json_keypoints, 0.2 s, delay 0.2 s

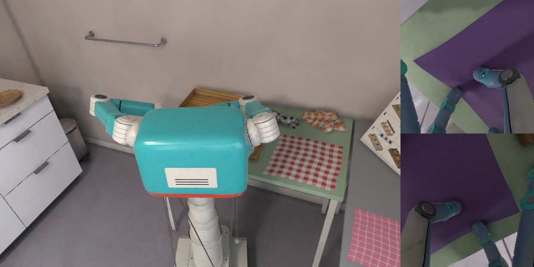R 306 53 12, 0 0 -100, -97 22 0, 25, tips 0 -19 123, 90 0 114, 0 19 123, -96 0 109. L 362 220 12, 0 -1 -100, 99 -13 0, 25, tips 0 19 123, 96 0 109, 0 -19 123, -96 0 109. Base. Camera -897 -175 1095, 77 12 -62, 9 -99 -9
{"right": {"points": [305.3, 53.3, 132.4, 327.5, 47.9, 12.5, 283.7, 57.9, 12.3], "thumb": [0.0, -19.3, 123.0], "index": [90.3, 0.0, 113.6], "middle": [0.0, 19.0, 122.6], "ring": [-96.2, 0.0, 108.6]}, "left": {"points": [362.5, 221.1, 132.3, 384.1, 217.4, 12.2, 339.6, 223.3, 12.4], "thumb": [0.0, 19.2, 122.7], "index": [96.3, 0.0, 108.6], "middle": [0.0, -19.1, 122.7], "ring": [-96.2, 0.0, 108.6]}, "base": [0.0, 0.0, 0.000]}

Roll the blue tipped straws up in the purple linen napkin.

{"right": {"points": [305.5, 52.7, 129.8, 326.4, 47.6, 9.9, 285.3, 57.0, 9.8], "thumb": [0.0, -17.9, 122.6], "index": [96.2, 0.0, 108.7], "middle": [0.0, 16.7, 122.4], "ring": [-95.4, 0.0, 109.2]}, "left": {"points": [362.1, 221.6, 129.7, 380.7, 218.4, 9.6, 342.1, 223.5, 9.8], "thumb": [0.0, 16.0, 121.5], "index": [95.3, 0.0, 109.5], "middle": [0.0, -13.8, 120.4], "ring": [-95.2, 0.0, 109.6]}}
